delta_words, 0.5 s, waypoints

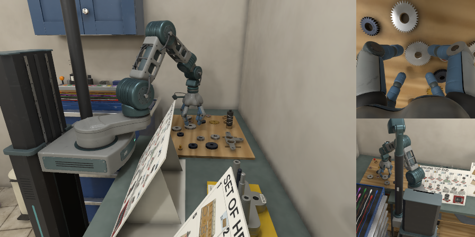R 77 433 1103, 0 100 0, 66 0 75, 74, tips 0 -46 157, 46 0 157, 0 46 157, -46 0 157. Base. Camera 1292, 0 36 93, 100 0 0

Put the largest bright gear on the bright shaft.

R left 10 down 5 away 5 ccw 2t500501500i500500500m500499500r500500500
